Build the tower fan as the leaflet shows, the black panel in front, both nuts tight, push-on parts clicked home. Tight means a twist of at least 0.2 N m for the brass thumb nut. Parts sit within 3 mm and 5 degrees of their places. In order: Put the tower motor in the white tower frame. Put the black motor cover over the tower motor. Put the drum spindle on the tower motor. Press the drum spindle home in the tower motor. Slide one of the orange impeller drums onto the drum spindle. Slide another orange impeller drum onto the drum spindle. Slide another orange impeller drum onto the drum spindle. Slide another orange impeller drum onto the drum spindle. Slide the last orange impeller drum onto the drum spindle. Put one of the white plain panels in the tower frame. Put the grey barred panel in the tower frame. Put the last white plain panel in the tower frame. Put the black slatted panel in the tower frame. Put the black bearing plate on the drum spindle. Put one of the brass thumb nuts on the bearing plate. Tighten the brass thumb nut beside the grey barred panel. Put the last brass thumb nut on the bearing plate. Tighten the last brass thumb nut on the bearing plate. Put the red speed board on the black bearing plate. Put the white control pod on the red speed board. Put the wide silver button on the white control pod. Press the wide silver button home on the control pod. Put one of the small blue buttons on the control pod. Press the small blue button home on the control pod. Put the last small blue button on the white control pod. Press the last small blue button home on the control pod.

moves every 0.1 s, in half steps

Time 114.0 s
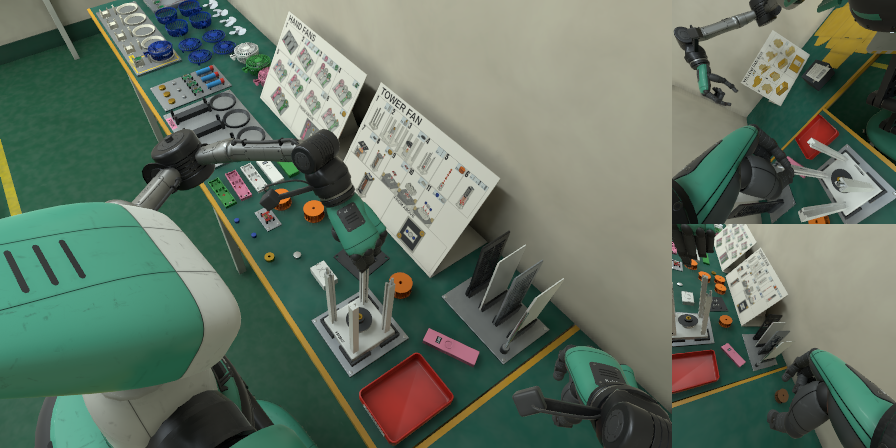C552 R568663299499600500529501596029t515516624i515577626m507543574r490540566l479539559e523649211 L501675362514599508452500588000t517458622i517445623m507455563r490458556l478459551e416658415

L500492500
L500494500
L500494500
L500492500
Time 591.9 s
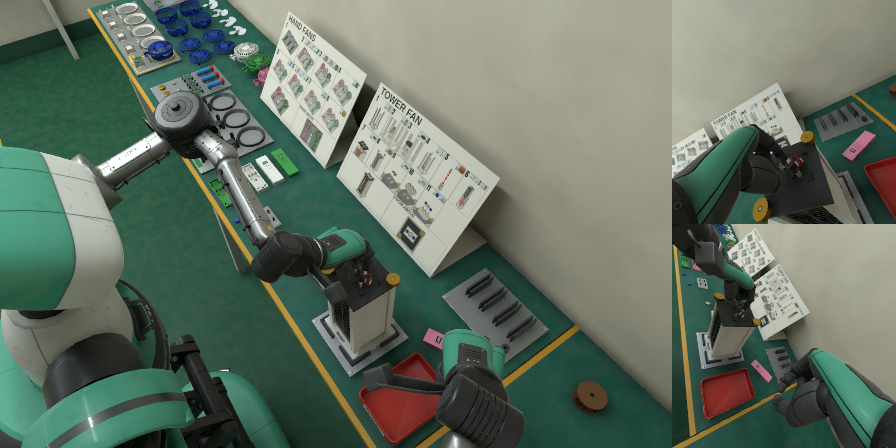C552 R531664306500600500530500596000t516537622i517555624m506544565r490541558l478541552e477649224 L501685362521598505430518431000t515458624i515434625m507457574r491460566l479461560e426635413

Lt500496498i500506499m500500497r500500498l500500498
Lt500498499i500504499r500500497
Lm500500497l500500497
Lm500500497r500500498
Lr499499498l500499498
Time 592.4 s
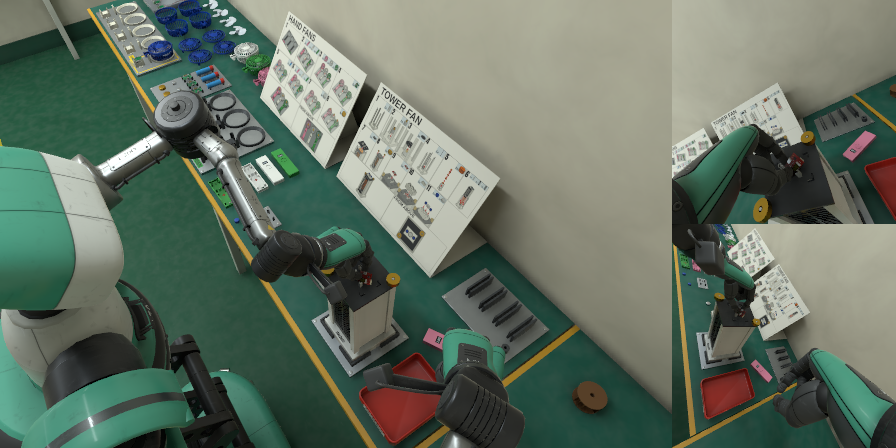C552 R531664306500600500530500596000t516537622i517555624m506544565r490541558l478541552e477649224 L501684362521598505430518431000t515456623i515437624m507457570r491460563l479461557e426635413

Li500502500m500500498
Lr500499498
Ll501500499
Lt500498499i500503499m500500499
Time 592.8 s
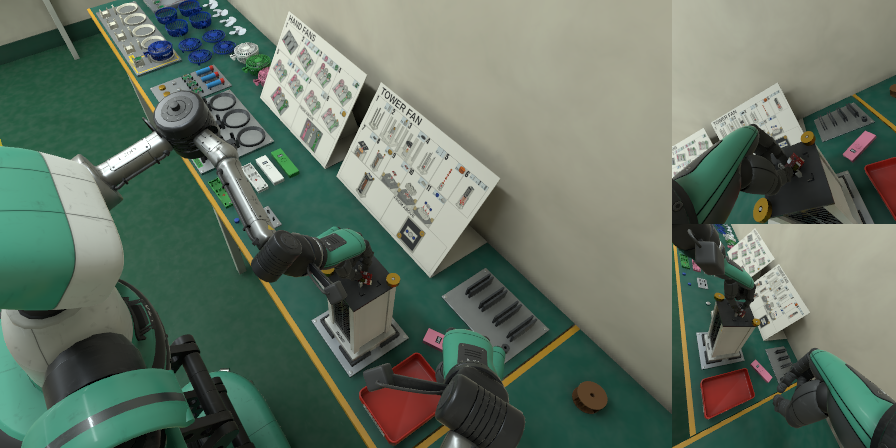C552 R531664306500600500530500596000t516537622i517555624m506544565r490541558l478541552e477649224 L501684362521598505430518431000t515456623i515437625m507457568r490459561l478460555e426635413

hold
hold
Lr499499499l500500499
Li501503500m500499499
